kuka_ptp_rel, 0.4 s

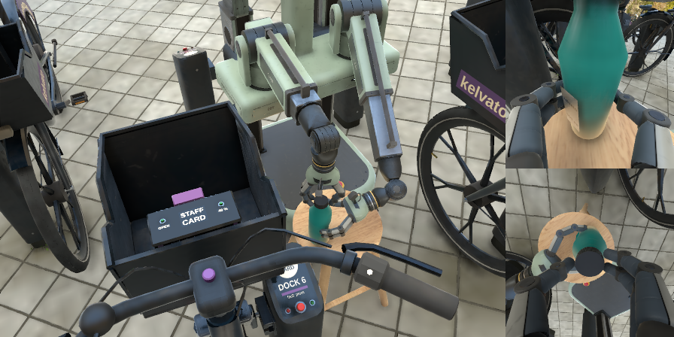R joints 6 87 27 0 -87 120, 495 -213 639, 0 0 -100, -58 -81 0, 41, tips 0 -31 144, 12 28 146, -12 27 146. L joints -17 58 173 81 -75 -30, 496 -210 529, -15 -95 -26, -99 15 0, 59, tips 0 39 145, 12 -37 147, -12 -37 147. Torso joints 396. Camera 1164 -641 1639, -64 22 -73, 40 91 -8

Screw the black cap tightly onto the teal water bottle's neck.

R: PTP_REL {A1 1.74, A2 -0.16, A3 -3.6, A4 3.05, A5 0.93, A6 -14.46}
R: GRIP(53.3)
R: SET_thumb({thumb_x 0.0, thumb_y -4.7, thumb_z 1.2})
R: SET_index({index_x 0.0, index_y 6.7, index_z 1.1})
R: SET_middle({middle_x 0.0, middle_y 7.8, middle_z 0.1})
L: GRIP(61.7)
L: SET_thumb({thumb_x 0.0, thumb_y 29.7, thumb_z 6.7})
L: SET_index({index_x 0.0, index_y -25.2, index_z 5.2})
L: SET_middle({middle_x 0.0, middle_y -25.2, middle_z 4.4})
